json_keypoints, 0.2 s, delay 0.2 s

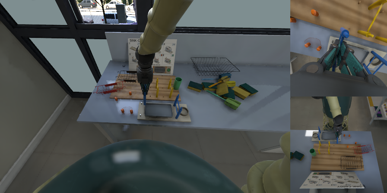R 543 82 142, 1 0 -100, 11 -99 0, 5. Camera 126 13 575, 64 11 -76, 16 -99 0
{"arm": {"points": [541.9, 81.9, 261.6, 541.4, 94.2, 141.6, 544.1, 69.8, 141.6]}}

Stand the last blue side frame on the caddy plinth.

{"arm": {"points": [476.7, 95.6, 255.0, 475.4, 106.0, 135.1, 477.7, 86.2, 135.0]}}
